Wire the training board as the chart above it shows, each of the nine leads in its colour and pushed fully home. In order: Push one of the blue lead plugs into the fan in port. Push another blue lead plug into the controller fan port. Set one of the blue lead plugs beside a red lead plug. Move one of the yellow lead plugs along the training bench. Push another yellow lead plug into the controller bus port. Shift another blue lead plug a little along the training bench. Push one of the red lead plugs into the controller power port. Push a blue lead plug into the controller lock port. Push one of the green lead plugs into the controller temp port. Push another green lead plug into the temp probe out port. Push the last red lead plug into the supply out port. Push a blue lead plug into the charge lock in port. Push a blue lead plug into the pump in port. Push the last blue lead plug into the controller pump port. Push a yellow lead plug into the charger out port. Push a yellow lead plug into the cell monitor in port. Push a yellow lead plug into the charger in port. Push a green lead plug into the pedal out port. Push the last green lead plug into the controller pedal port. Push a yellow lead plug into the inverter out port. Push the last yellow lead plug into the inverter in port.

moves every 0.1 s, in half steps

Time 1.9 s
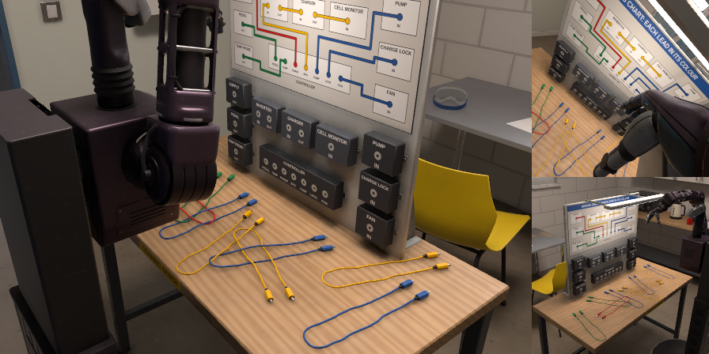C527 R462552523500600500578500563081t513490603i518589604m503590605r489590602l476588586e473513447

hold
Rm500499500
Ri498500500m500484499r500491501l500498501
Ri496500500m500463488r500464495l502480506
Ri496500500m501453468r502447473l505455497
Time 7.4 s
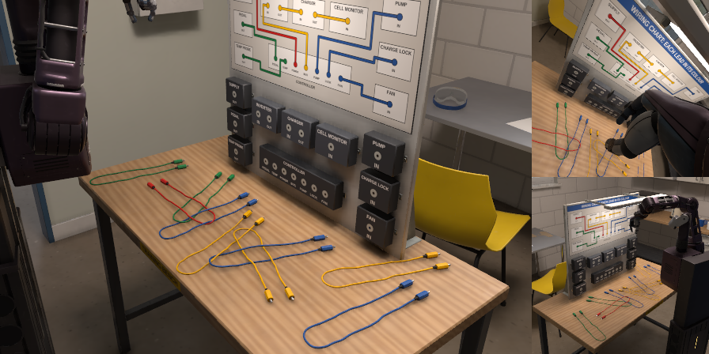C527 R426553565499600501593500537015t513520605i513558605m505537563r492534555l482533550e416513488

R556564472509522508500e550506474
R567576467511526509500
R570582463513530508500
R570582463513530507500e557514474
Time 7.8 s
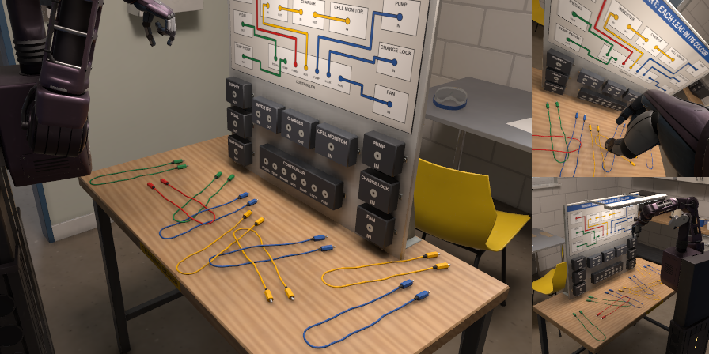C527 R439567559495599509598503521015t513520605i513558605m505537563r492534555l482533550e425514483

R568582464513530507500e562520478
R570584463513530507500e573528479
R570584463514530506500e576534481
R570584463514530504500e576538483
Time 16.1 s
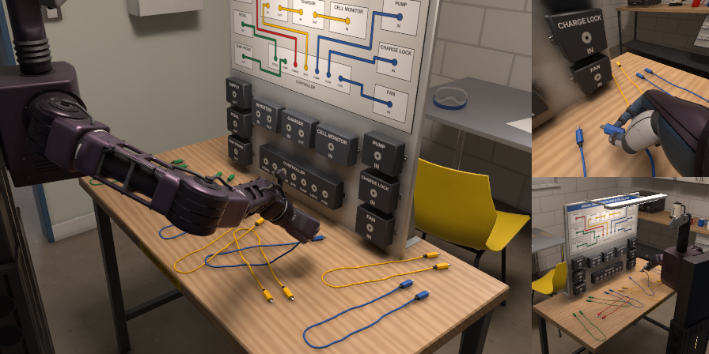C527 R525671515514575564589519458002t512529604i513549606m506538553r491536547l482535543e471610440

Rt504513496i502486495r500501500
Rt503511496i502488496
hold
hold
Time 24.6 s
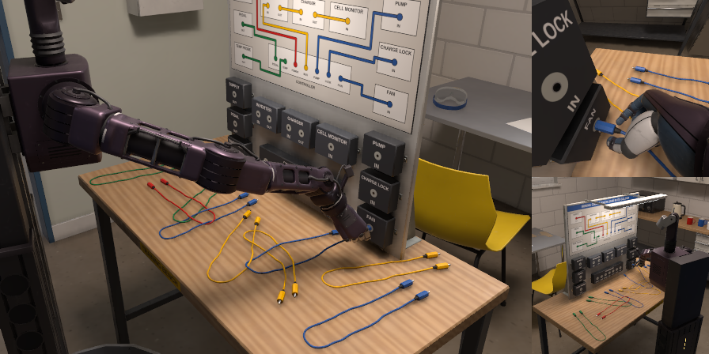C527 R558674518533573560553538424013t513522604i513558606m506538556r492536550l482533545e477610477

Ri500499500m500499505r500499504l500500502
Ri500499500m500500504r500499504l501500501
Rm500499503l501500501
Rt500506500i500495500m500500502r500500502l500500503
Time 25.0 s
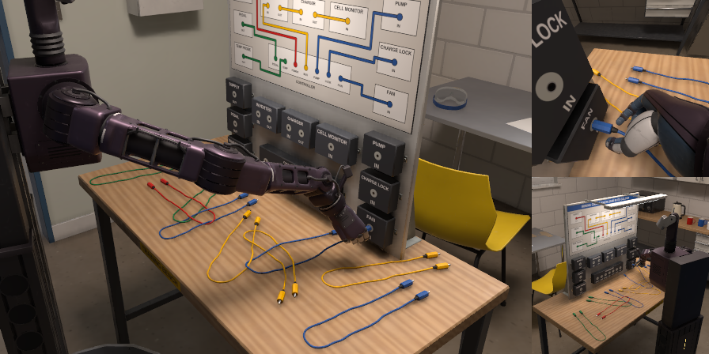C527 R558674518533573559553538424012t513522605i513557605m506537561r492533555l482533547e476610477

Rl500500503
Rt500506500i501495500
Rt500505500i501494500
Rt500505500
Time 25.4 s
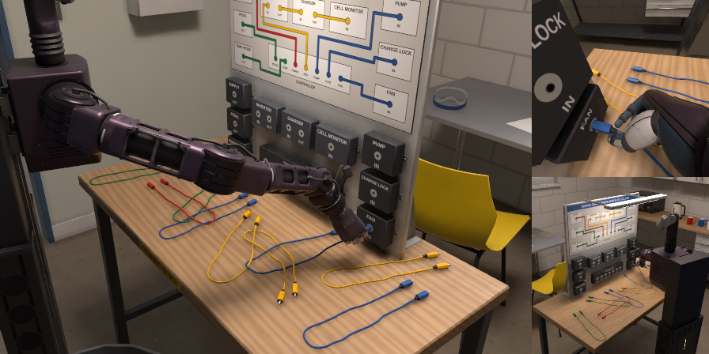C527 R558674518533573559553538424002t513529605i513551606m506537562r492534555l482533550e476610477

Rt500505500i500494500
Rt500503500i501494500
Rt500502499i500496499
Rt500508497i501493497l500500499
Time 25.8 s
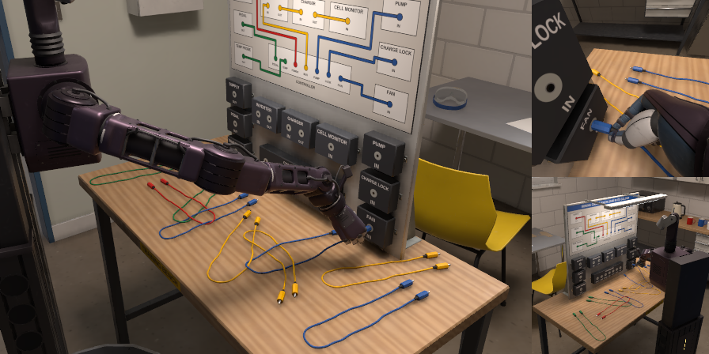C527 R558674518533573559553538424000t513531605i514547607m506537562r492534555l482533550e476610477

Rt501517494i502485494m500500497r500500497l501500498
Rt502522492i504482492
Rt502522492l501500498
Ri504482492m500500497r500500498l501500498
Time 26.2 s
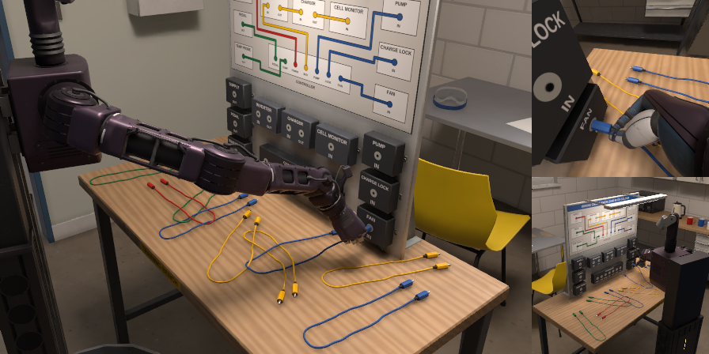C527 R558674518533573559553538424000t513533605i513546606m506537559r492534553l483533548e476610477

Rt502521492r500500498
R499498503i504480491m500500497r500500498l500500498
R502498506m500500497r500500498l500500498
R503498510r500500498
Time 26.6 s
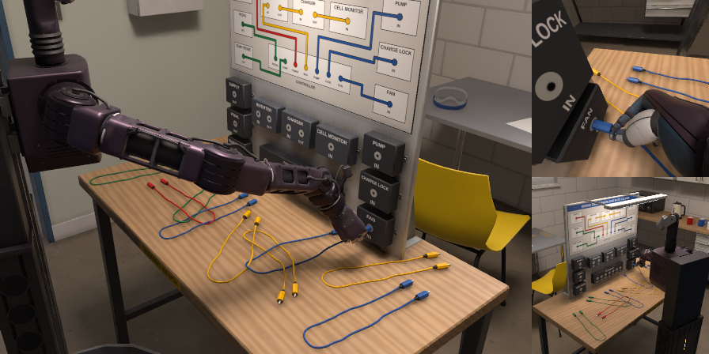C527 R558674518533574559553538424000t512534605i513546606m506537556r492534551l483533546e476610477

R505496511i504479491m500500498r500500498l500501498
R507496515m500501498r500501498
R509496516
R510496518
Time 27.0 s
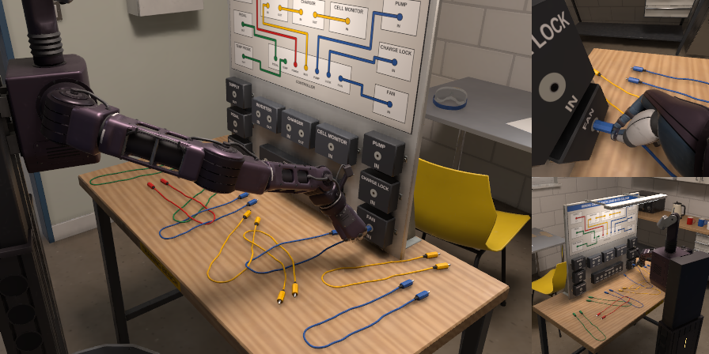C527 R558674519533574559552538424000t510534605i513547606m506538553r492534548l482534544e477610479

hold
Rr500501499l500501499
hold
hold
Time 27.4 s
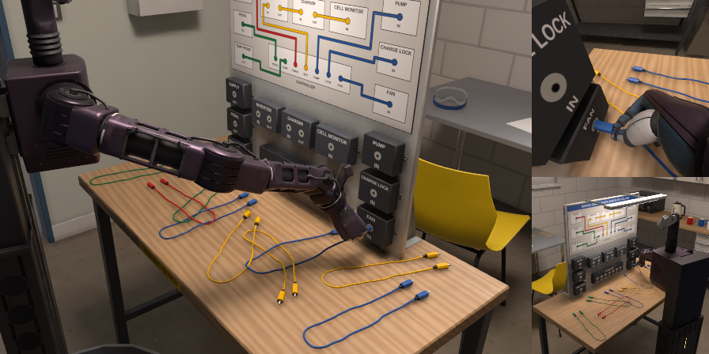C527 R558674519533574559552538423000t510535604i513548607m506538553r492535547l482535543e477610480

R505498511
R502498506t504511495i503485494m500499502r500500501l500500501
R501498504t503497499i501500498m500500505r500499503l501499505
R496498501t502487500i499510499m500499508r500499506l500499504
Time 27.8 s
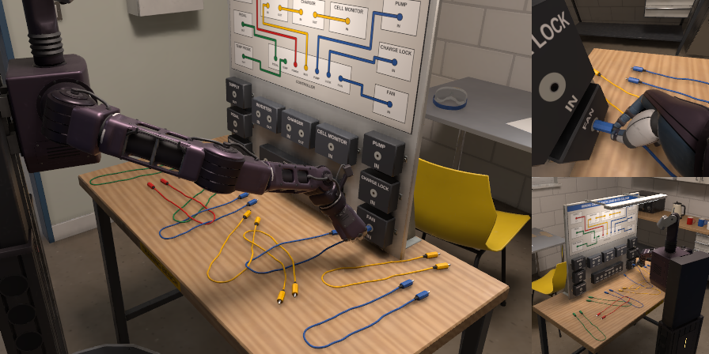C527 R558674519533574559553538424000t511533604i514548606m506537555r492535549l482534544e477610478

R482490491t502486500i499512499m499499507r500499504l500499505
R463482476502500499500t501487500i499511499
R445472458505500503500t500495500i499505500m500500502r500500502l500499502
R432462450508500504500i500501500l500500501
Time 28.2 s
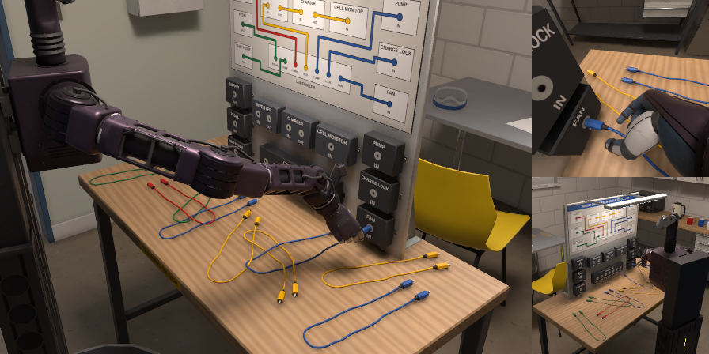C527 R553671515533573560553539424016t513519604i513560605m505536562r492534553l482533549e475608467

R427454447508500506500i500499500e468466399
R428452449508500506500i500498500r500500502e461460403
R436456455508498506500
R446464462508498506500
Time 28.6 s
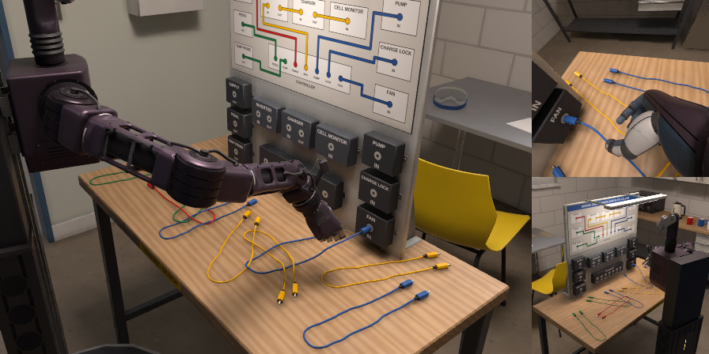C527 R539662504531571564551544426015t512520604i513559605m506536562r492534555l482533550e468601448

R466478479
hold
hold
hold
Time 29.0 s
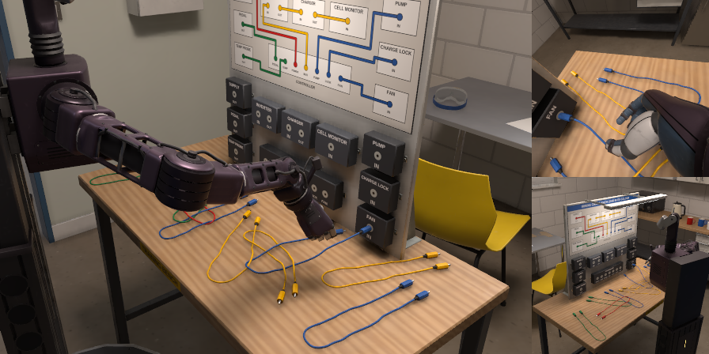C527 R535660502529570565551547428015t512520604i513559605m506536562r492534556l482533550e465600444

hold
B501504500
B503516500
B506532500
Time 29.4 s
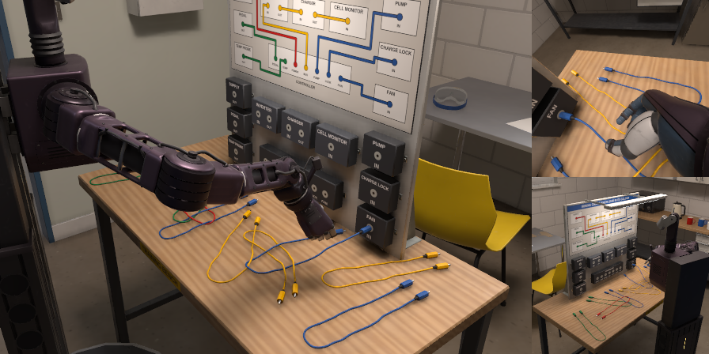C527 R535660503529569566551547428015t512520604i513559605m506536562r492534556l482533550e465600446

R497496509498500501500 B509544500
B510549500
R499500503 B509546501
B507536501
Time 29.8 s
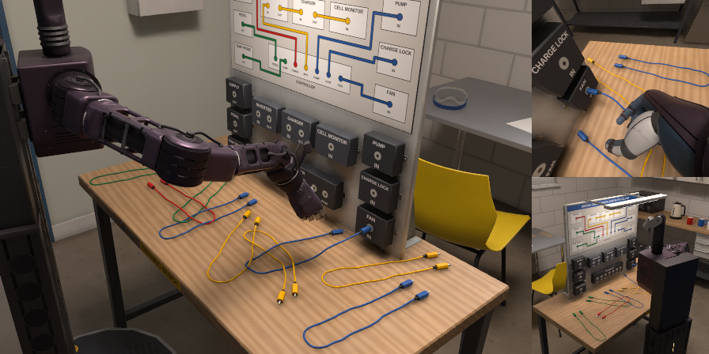C527 R531659525529570565551547427015t512520604i513559605m506536562r492534556l482533550e461600466

B505521500
hold
hold
hold
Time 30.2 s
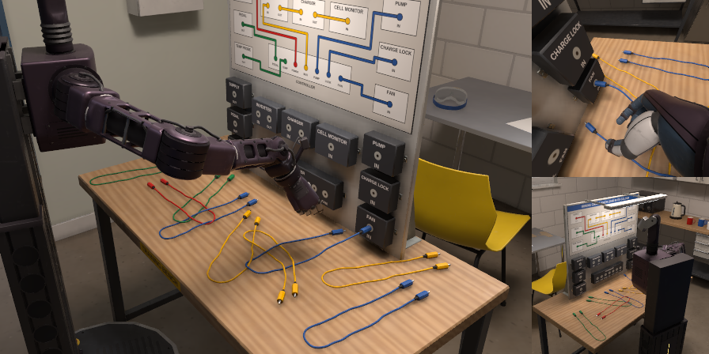C527 R530660529529570565550547427015t512520604i513559605m506536562r492534556l482533550e460600471

hold
hold
hold
hold
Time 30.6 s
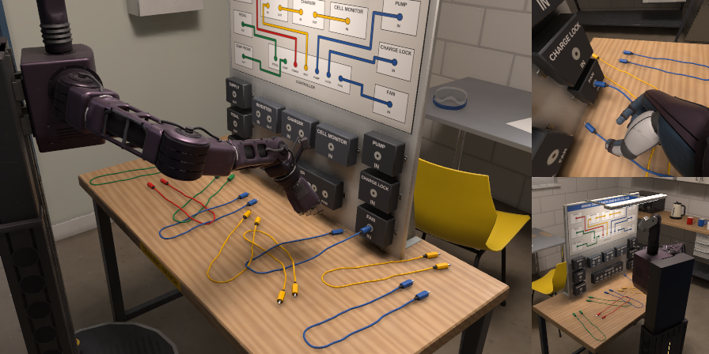C527 R530660529529570565551547428015t512520604i513559605m506536562r492534556l482533550e460600471

hold
R476498491494502494500
R454500481486504488500
R433510473476506478500
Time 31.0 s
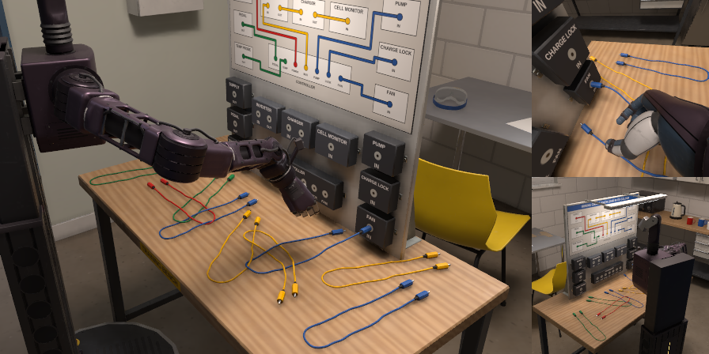C527 R527660527532572562551542425015t512520604i513559605m506536562r492534556l482533550e458600469

R430524471471508473500
R459550490471506475500
R498572513475504481500
R536576535479502486500
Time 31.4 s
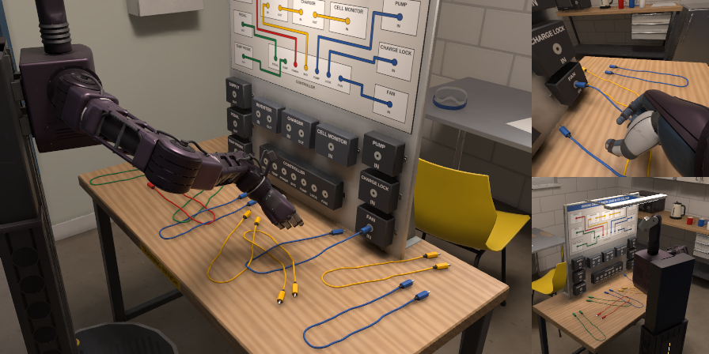C527 R519669524546575547553519417015t512520604i513559605m506536562r492534556l482533550e457606469

R555564548484500490500
R565544555489500493500
R567528554494500495500e524546578
R559514547e516536564
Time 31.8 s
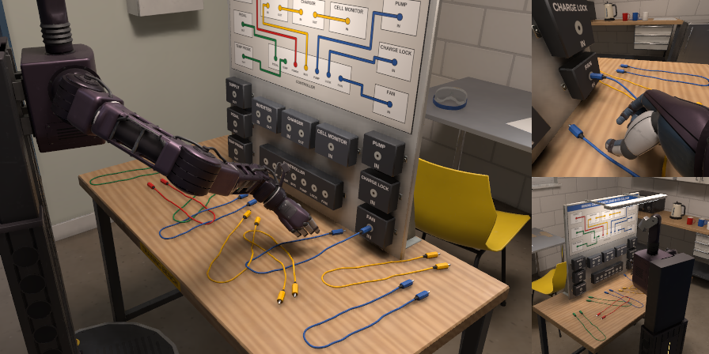C527 R531679533550576541554509416015t512520604i513559605m506536562r492534556l482533550e464615485

R545506536497500499500
R526500521
hold
hold
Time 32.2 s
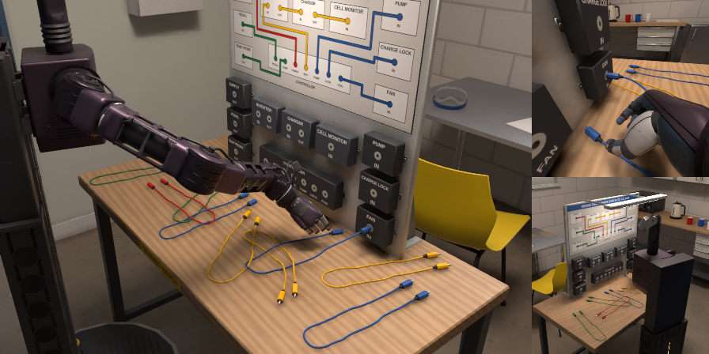C527 R537680538551576540554508416015t512520604i513559605m506536562r492534556l482533550e465618492

hold
R514506510497502497500
R529516520494504495500
R541528529490506495500
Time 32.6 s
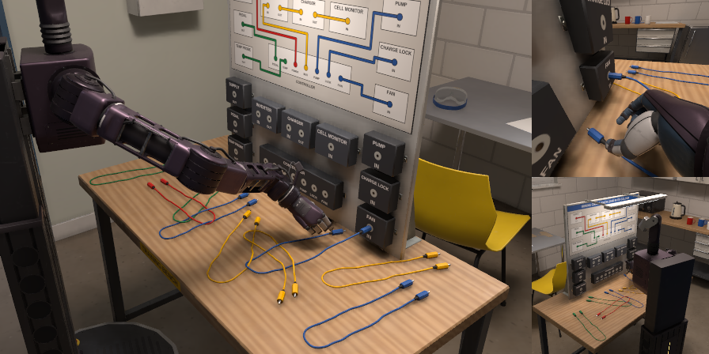C527 R540682540552576538553506415015t512520604i513559605m506536562r492534556l482533550e466619496

R542536529490506495500
R530538522492504496500
R514532512497502497500
R504518505
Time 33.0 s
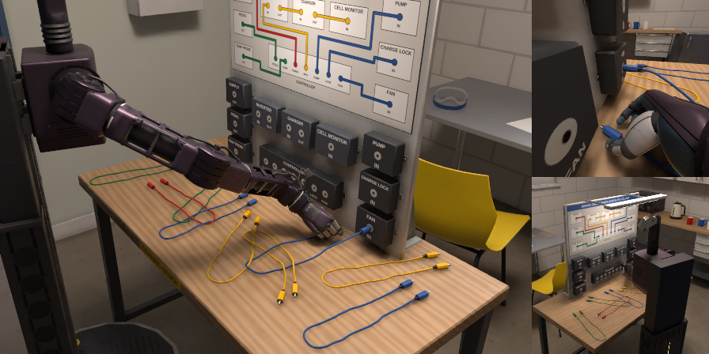C527 R547689544555577533551500414015t512520604i513559605m506536562r492534556l482533550e466625510

R501506502
R498500501
hold
hold
Rt500504500i500496500
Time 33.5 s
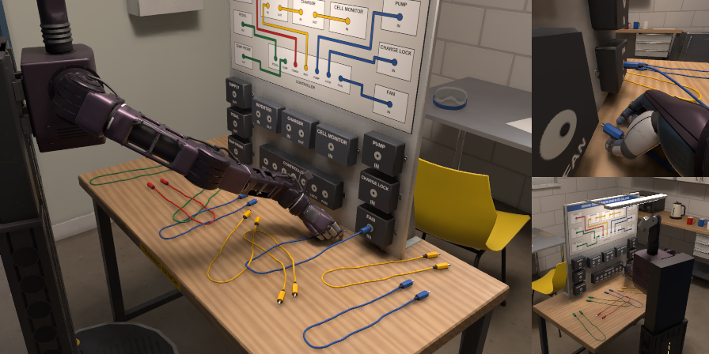C527 R547690544555576533551500414015t512520604i513559605m506536562r492534556l482533550e466625511

hold
Rt500504500i500495500
Rt500504500i500495500
Rt500504500i500495500
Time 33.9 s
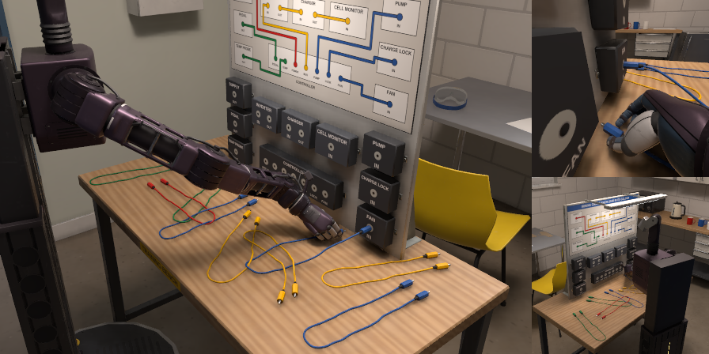C527 R547690544555576533551500414008t513524604i513553605m506536562r492534556l482533550e466625511

Rt500504500i501495500
Rt500502500
Rt501508497i502492497m500500499r500500499
Rt502517494i503484493m500500497r500500497l501500498
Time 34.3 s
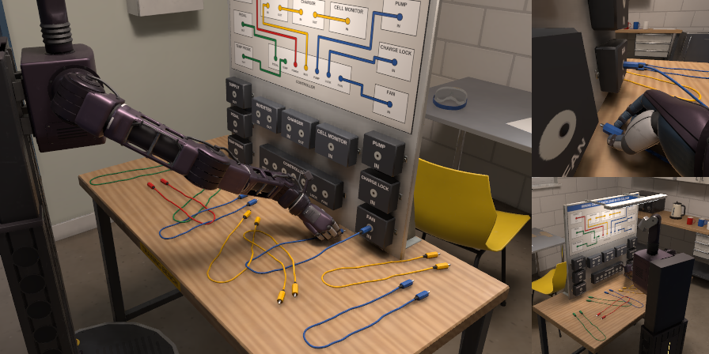C527 R547690544555576533551500414004t513526605i514550606m506536562r492534556l482533550e466625511

Rt503523490i504479489
Rt503522491i503480490m500500497
Ri503480491m500500497r500500498l500500498
Rr499500498
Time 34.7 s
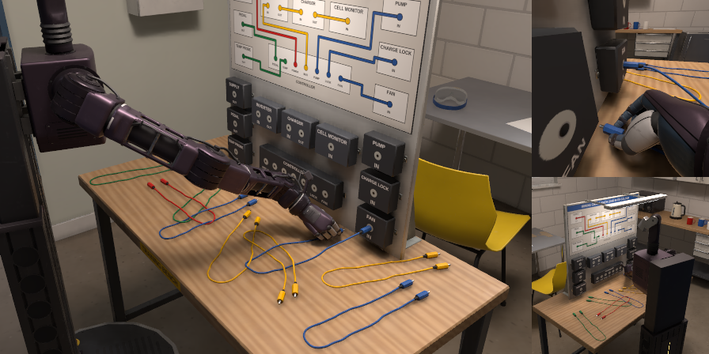C527 R547690544555576533551500414002t512528604i513549604m506537558r492534553l482533547e466625511

R495498497m500500497r499500498l500500498
R490496495r500500498l500500498
R482494491
R474492483m500500498r500501498l500501498
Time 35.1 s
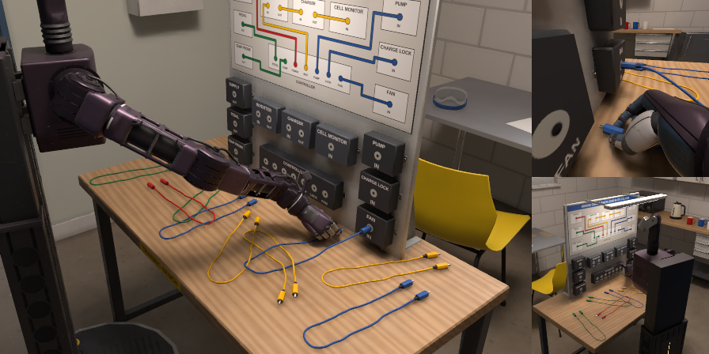C527 R546689543555576533551500414002t512528604i514549605m506537556r492534550l482533545e466625509

R462488472e490502440
R443484459e478506417
R425476448t505521491m500501498r500501498l500501499e468500399
R418462440503500501500e468482391
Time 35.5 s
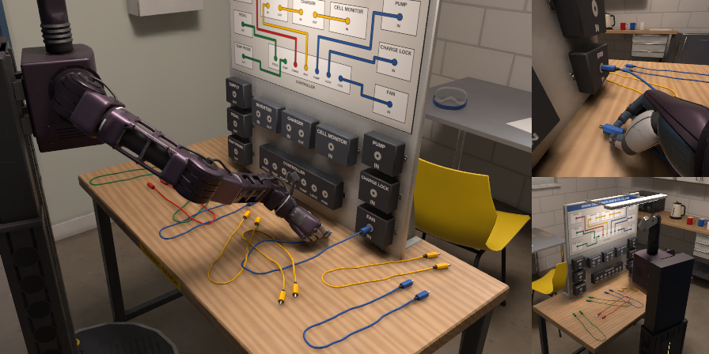C527 R536687535556576533551500414002t512528604i514549605m506537554r492535548l482535544e462625493

R418446440508500504500e468464391
R430428449513500507500e471450400
R447408464518500511500e473440412
R458402486526496517500e477434427
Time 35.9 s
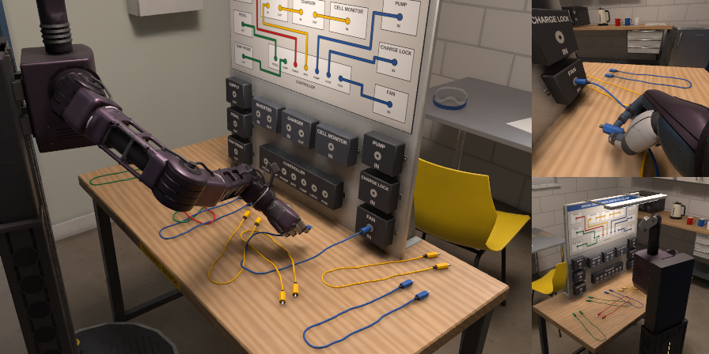C527 R522673525553576538550509414002t512529604i514549605m506538553r492535547l482535543e456617474

R458408513537490524500
R465440542539486525500
R483480572535482525500
R515514588522484516500
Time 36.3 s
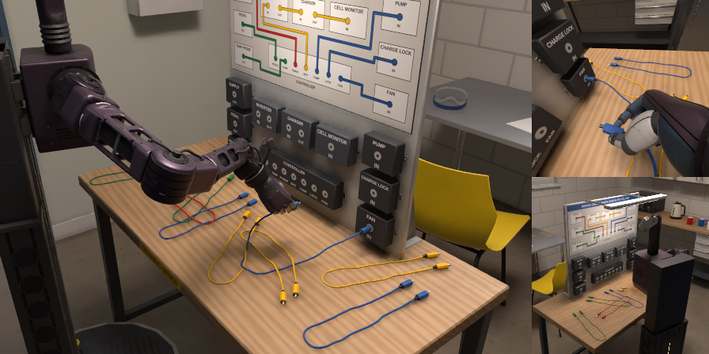C527 R515661532537571560553536423002t512529604i514549605m506538553r492535547l482535543e454609467

R551532583506492505500
R567532567495498497500
R563522554494500495500e534520569
R543512537t505521491r500501500e524508549
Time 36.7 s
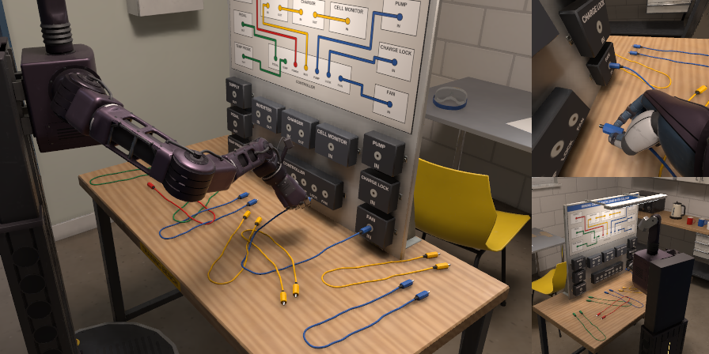C527 R526667546533571562555538426002t512529604i514549605m506538553r492535547l482535543e462615481

hold
R503500503
R499498498499500498500
R500498500
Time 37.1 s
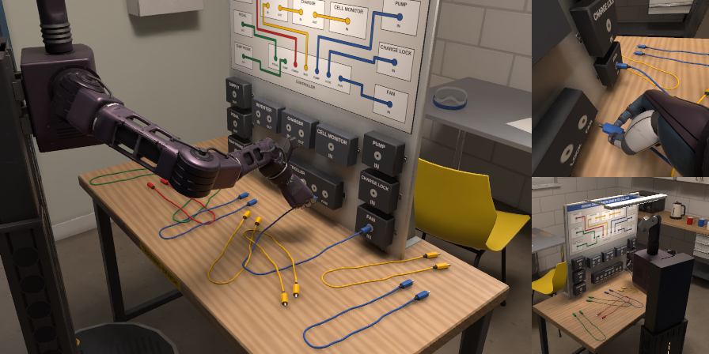C527 R529667548534571562556538426002t513529604i514549605m506538553r492536547l482535543e463615484

hold
hold
hold
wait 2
R515498514501494497500
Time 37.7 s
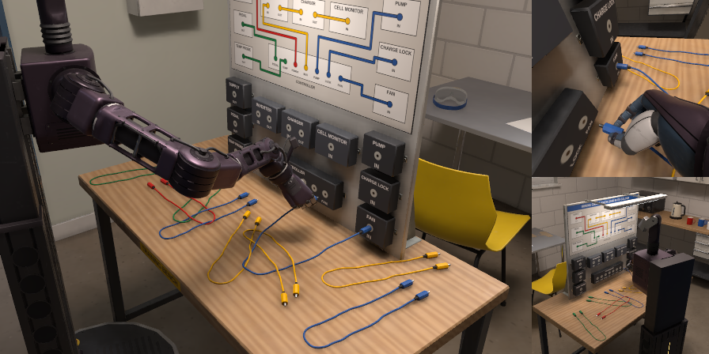C527 R529667548534571562556537426002t513529604i514549605m506538553r492536547l482535543e463615484

R531500524501488496500
R529500525501490497500
R517500516
R507498510
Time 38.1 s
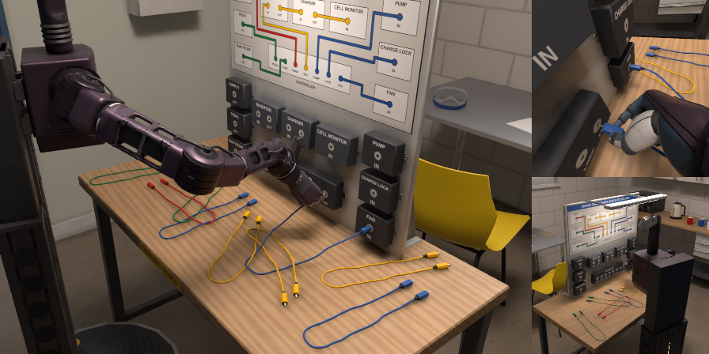C527 R534668552531570564560537430002t513529604i514549605m506538553r492536547l482535543e465616488

R504498507
R504498505
R502498506t505521491
R502498506
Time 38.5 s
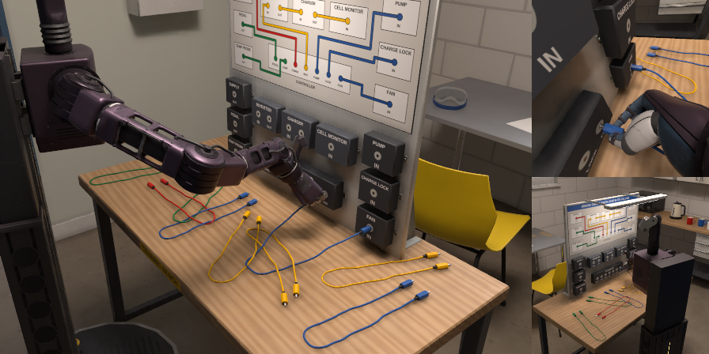C527 R535668552532570564560537429002t513529604i514549605m506538553r492536547l482535543e465616490

R502498506
hold
R500498506
hold
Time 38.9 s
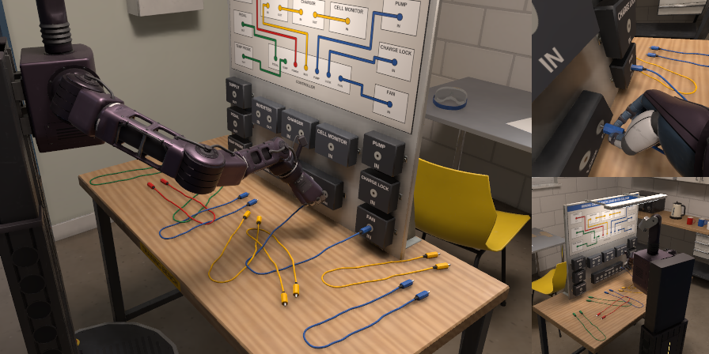C527 R535667553532570564560537429002t513529604i514549605m506538553r492536547l482535543e465616490

hold
Rt507520491
R502498508t507523490i504476488
R503496510t507524489
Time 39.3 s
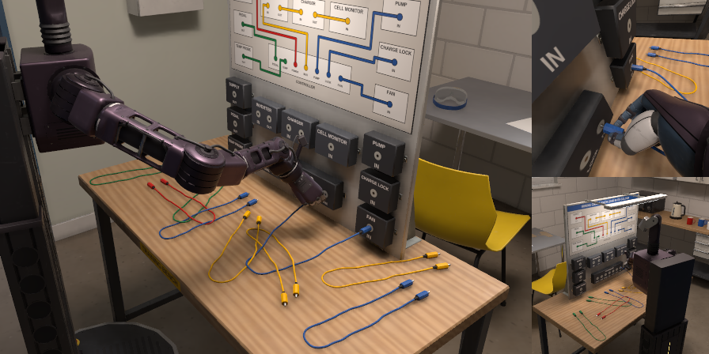C527 R535667553532570564560537429002t513529604i514549605m506538552r492536547l482535543e465616490

R505496511
R507496515
R507498517
R507496517
